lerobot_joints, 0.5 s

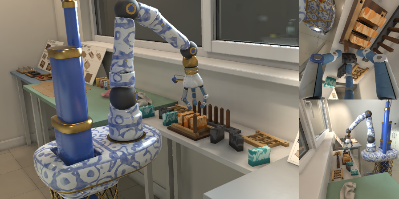R joints -43 2 -51 130 3 42 -4, 398 -46 160, 12 -1 -99, 98 -13 12, 44, tips 0 -29 147, 26 15 147, -26 15 146. Torso joints 457. Base. Camera -615 -1195 627, 53 80 -27, 82 -57 -5
{"j1.pos": -42.6, "j2.pos": 1.8, "j3.pos": -51.4, "j4.pos": 129.7, "j5.pos": 3.0, "j6.pos": 42.4, "j7.pos": -3.5, "grip.pos": 31, "thumb_x.pos": 0.0, "thumb_y.pos": -29.3, "thumb_z.pos": 146.6, "index_x.pos": 26.2, "index_y.pos": 15.0, "index_z.pos": 146.7, "middle_x.pos": -25.6, "middle_y.pos": 15.1, "middle_z.pos": 146.5, "t1.pos": 457.4, "forward.pos": 0.0, "left.pos": 0.0, "turn_left.pos": 0.0}

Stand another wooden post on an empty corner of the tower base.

{"j1.pos": -33.7, "j2.pos": 19.6, "j3.pos": -50.7, "j4.pos": 107.2, "j5.pos": 20.4, "j6.pos": 53.9, "j7.pos": -18.2, "grip.pos": 21, "thumb_x.pos": 0.0, "thumb_y.pos": -21.5, "thumb_z.pos": 145.3, "index_x.pos": 17.6, "index_y.pos": 10.4, "index_z.pos": 144.3, "middle_x.pos": -16.7, "middle_y.pos": 9.2, "middle_z.pos": 144.2, "t1.pos": 456.9, "forward.pos": 0.0, "left.pos": 0.0, "turn_left.pos": 0.0}
